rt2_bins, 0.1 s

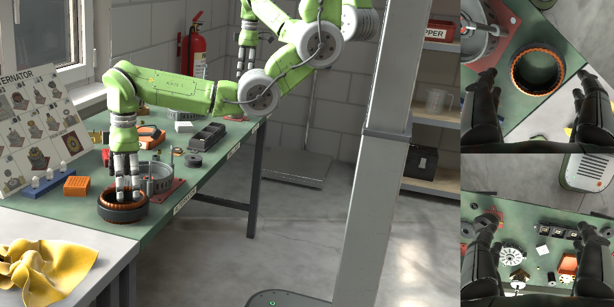R 399 -416 243, 0 0 -100, -23 97 0, 126, tips 18 -74 147, 18 74 147, -18 74 147, -18 -74 147. L 466 331 87, 0 0 -100, -62 78 0, 126, tips 19 74 146, 18 -74 147, -18 -74 147, -18 74 147. Base. Camera -112 1328 614, 28 -89 -36, -94 -32 8

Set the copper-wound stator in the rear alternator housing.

0 128 128 128 128 128 128 0 128 128 128 128 128 128 128 128 128 128 128 128 128 128 121 128 128 133 0 128 128 128 128 128 128 128 128 128 128 128 128 128 128 128
